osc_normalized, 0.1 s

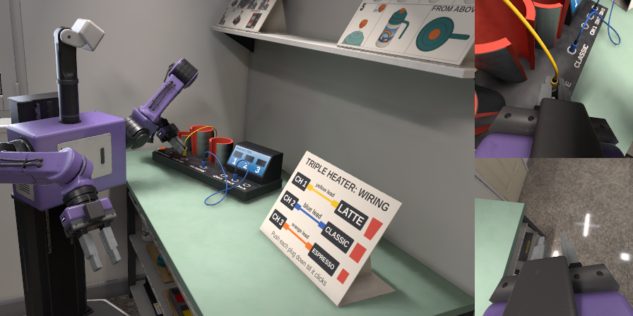R 658 -328 190, 68 -11 -73, -16 -99 0, 30. L 55 530 92, 75 18 -64, 23 -97 0, 14. Base. Camera 1308 -805 688, -55 77 -32, 80 60 6

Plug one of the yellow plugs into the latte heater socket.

[0.000, 0.000, 0.000, 0.000, 0.000, 0.000, 0.36, -0.001, 0.002, -0.019, 0.000, 0.000, 0.000, 1.00, 0.000, 0.000, 0.000]
